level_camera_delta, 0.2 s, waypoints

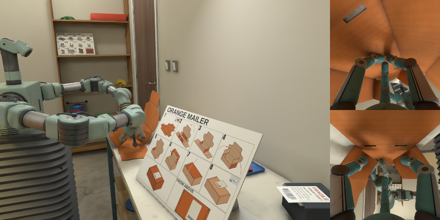R -182 387 1129, -21 61 77, -92 -40 6, 72, tips 0 -53 148, 44 24 149, -26 15 148. L -189 432 1243, 25 88 -40, 94 -12 32, 8, tips 0 12 147, 9 -5 146, -11 -6 146. Base. Camera 451, 0 23 97, 100 2 0

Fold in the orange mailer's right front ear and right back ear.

R495506520503500501543t500485500i513509500m469518501 L498514500500500502526t500500500i535482508m500500500 B500500500
